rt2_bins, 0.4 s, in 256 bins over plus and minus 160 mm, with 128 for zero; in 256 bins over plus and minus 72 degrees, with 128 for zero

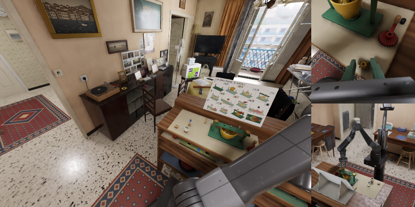R 489 -245 45, 54 41 -73, 60 -80 0, 35. Base. Camera -96 48 687, 68 47 -57, 57 -82 0

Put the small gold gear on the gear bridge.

0 130 129 123 128 128 128 173 128 128 128
